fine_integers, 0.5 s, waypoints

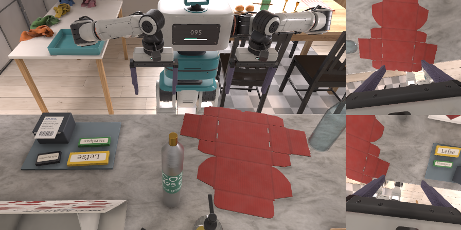R 423 -170 222, 0 0 -100, 0 -100 0, 128. L 421 171 222, -1 0 -100, 0 -100 0, 128. Base. Camera 1115 -131 776, -71 3 -70, 3 100 2
42262,-16994,22170,-31406,-2,56,12800,42145,17054,22196,31391,-10,-83,12800,0,0,0

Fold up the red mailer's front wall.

42031,-17006,22308,-31411,-127,112,12800,41911,16987,22346,31389,-12,-9,12800,834,-2,-34
